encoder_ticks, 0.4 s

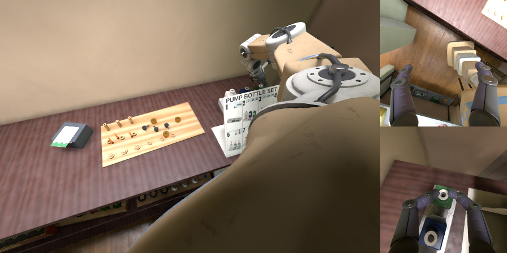R joints 75 70 -112 42 -59 -20 -90, 220 -838 953, -22 -63 -74, -94 34 -1, 16, tips 0 -17 146, 0 16 147. L joints 154 29 -133 97 -83 51 -130, 355 311 1280, 0 0 -100, 0 -100 0, 126, tips 0 75 146, 0 -74 147. Torso joints 610. Base. Head -48 53. Camera 65 -57 1470, 40 -44 -80, -74 -67 0
2896,2839,771,2529,1381,1825,1024,16,0,-17,146,0,16,147,3802,2380,539,3152,1101,2632,566,126,0,75,146,0,-74,147,610,0,0,2048,1501,2655

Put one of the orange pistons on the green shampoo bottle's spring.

3002,2892,796,2686,1261,1717,1070,34,0,-26,146,0,25,147,3802,2381,539,3152,1101,2632,565,126,0,75,146,0,-74,147,610,0,0,2048,1501,2654
